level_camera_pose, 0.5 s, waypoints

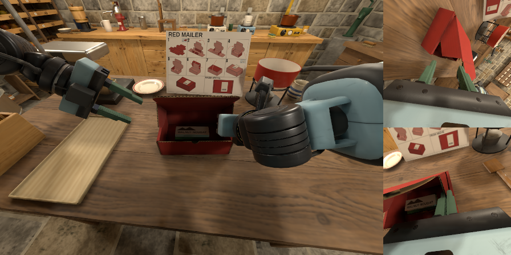R 116 265 280, 0 62 78, 100 3 -2, 2. L -153 203 258, 73 67 14, 60 -72 35, 52. Base. Head 0 46. Camera 389, 0 72 69, 100 0 0
R529566320500562578600503498002 L462551315573567514560428535052 B500500500 E500500

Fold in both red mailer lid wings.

R529567320501564577600502497000 L464544315599513500510428569061 E500501
